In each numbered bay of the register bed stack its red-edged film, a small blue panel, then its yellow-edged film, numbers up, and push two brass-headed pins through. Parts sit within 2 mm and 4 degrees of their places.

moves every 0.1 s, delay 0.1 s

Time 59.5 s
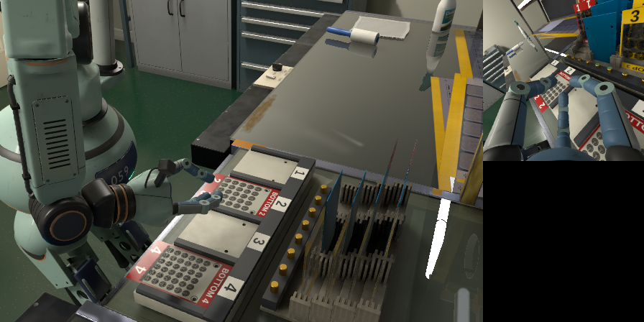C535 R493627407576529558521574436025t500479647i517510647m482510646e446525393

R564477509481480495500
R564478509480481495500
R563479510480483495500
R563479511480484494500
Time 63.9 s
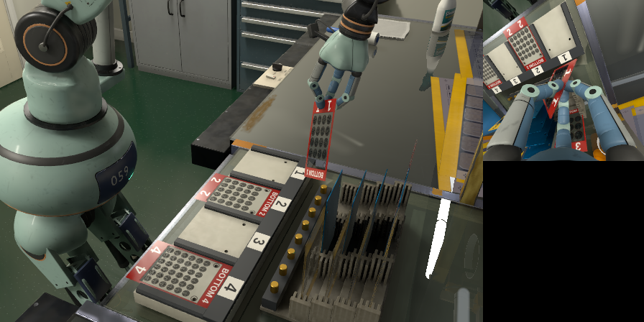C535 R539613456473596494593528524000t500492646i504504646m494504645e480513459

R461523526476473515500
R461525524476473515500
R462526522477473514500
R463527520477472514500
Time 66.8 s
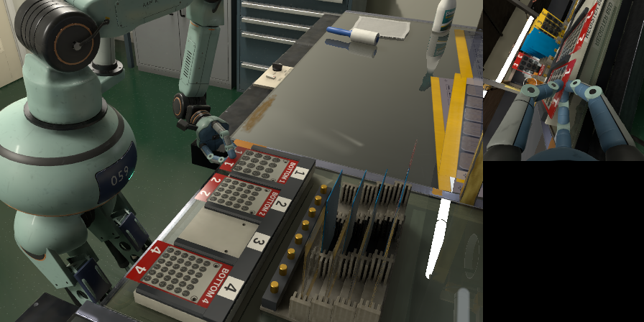C535 R497658475547508412495600507000t500492646i504504646m494504645e480568529

hold
R500500500503500501500t500509496i489493493m510494494
R500500500505500503500t500500499i499500500m501500500
R500500500506500503500t500498500i502501500m498501500
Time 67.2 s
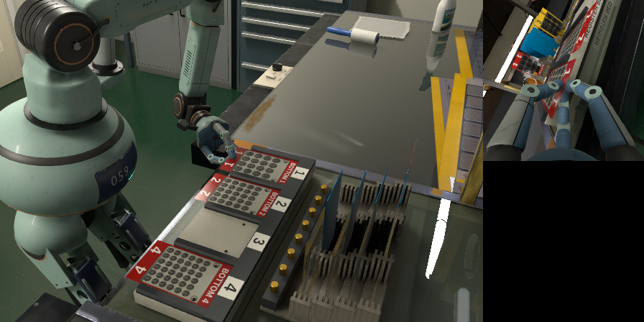C535 R497659475547511413494599510000t500491646i505504646m493504645e480565528

R500500500505500503500t500496500i503502500m497502500
Rt500490500i510505500m491504500
R498500501t500488500i511505500
R488500505t500492500m492504501
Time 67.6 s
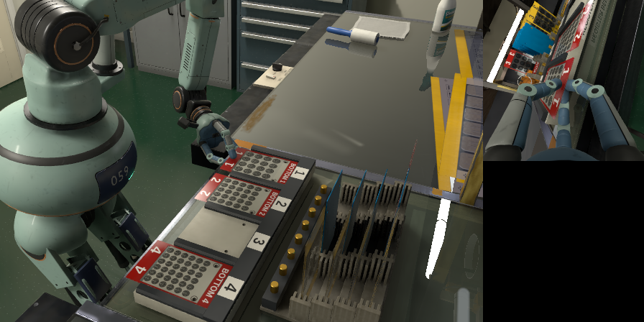C535 R497659475547518414491598515012t500484646i510507647m488507646e479562528

R478499510499500499500t500497500
R475494511500503496500
R480486509502506493500
R494474502506513489500i501500500
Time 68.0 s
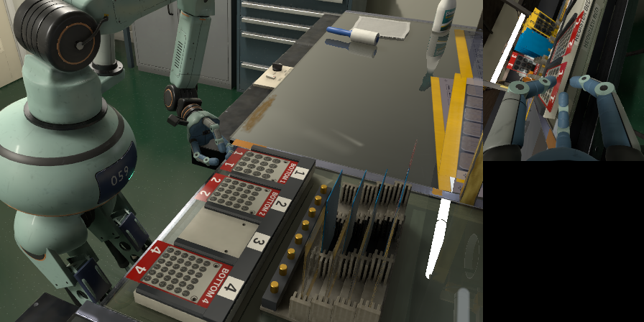C535 R488657479545516412495599516025t500479646i517511647m482510647e472560534

R509465495509519484500
R527462485510522480500
R540463478510523479500
R548466473510523479500
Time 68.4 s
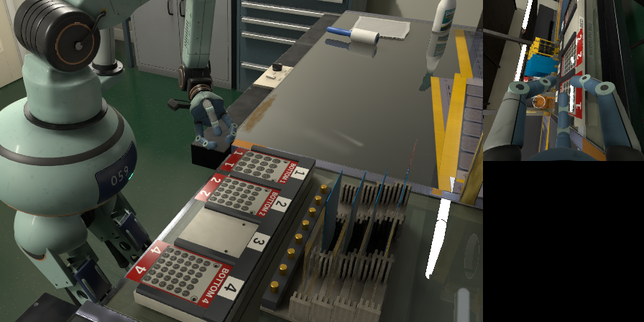C535 R494642475524520405526593526026t500479646i518511647m482510647e480542518

R552468470509522479500
R553471469508520480500
R555472467508519480500
R555473466508517480500
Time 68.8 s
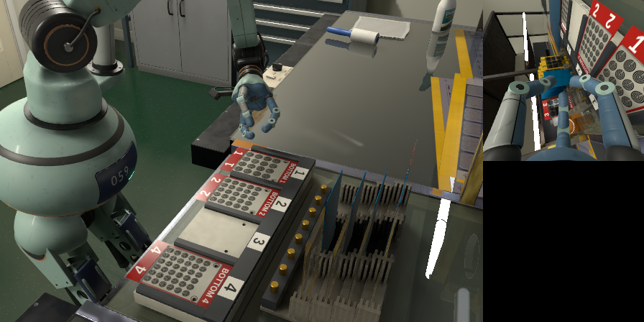C535 R515628461499530405561576523026t500479646i518511647m482510647e488531495

R554474466508516480500
R554474465508516479500
R553475465508515479500
R554475464508515479500
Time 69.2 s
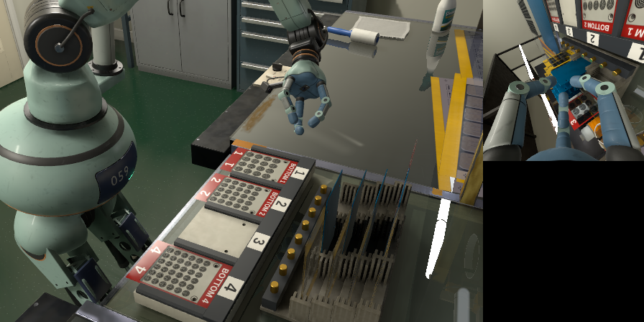C535 R538617446486544411585551511026t500479646i518511647m482510647e491528479

R554476463508515478500
R551478464508514478500
R549480465508513478500
R544486469507513479500
